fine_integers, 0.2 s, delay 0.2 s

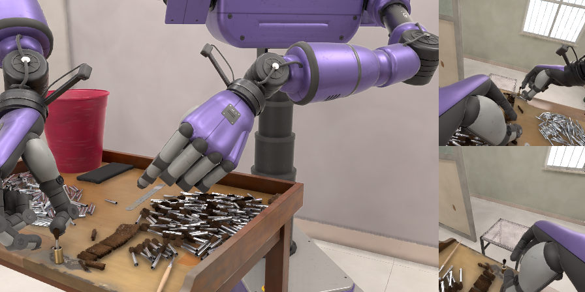R 757 -719 36, 30 38 -88, 78 -62 0, 12, tips 29 55 196, 30 110 198, 11 76 130, -17 70 115, -37 69 104. L 622 -532 89, -24 -68 -69, -94 34 0, 3, tips 26 -61 217, 28 -102 219, 11 -76 130, -17 -70 116, -37 -69 105. Camera 1466 -625 367, -93 26 -25, 27 96 0
75709,-71942,3558,-25659,-12338,-6611,1203,2921,5475,19612,2994,11003,19823,1099,7592,12994,-1703,7047,11534,-3686,6856,10408,62185,-53193,8876,13919,-19797,5967,263,2609,-6065,21742,2788,-10248,21935,1100,-7648,13028,-1736,-7025,11570,-3724,-6855,10454

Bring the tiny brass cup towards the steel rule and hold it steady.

76776,-70476,1230,-25716,-12224,-6669,1228,2919,5476,19613,2983,10949,19811,1077,7677,12987,-1709,7053,11519,-3641,6855,10435,62164,-53208,8866,13901,-19799,5953,288,2618,-6025,21803,2696,-10272,21980,1088,-7633,13042,-1746,-7026,11575,-3697,-6842,10463
